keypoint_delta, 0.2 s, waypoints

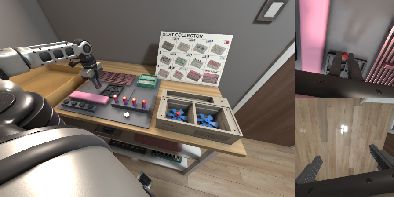R 598 133 -89, 0 100 0, -4 0 100, 110. L -286 353 474, 0 100 1, 23 -1 97, 15. Base. Head 37 44. Camera 1224, 0 69 72, 100 0 0

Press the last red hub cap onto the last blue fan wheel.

R500500500 L526475489498501492502500508 B500500500
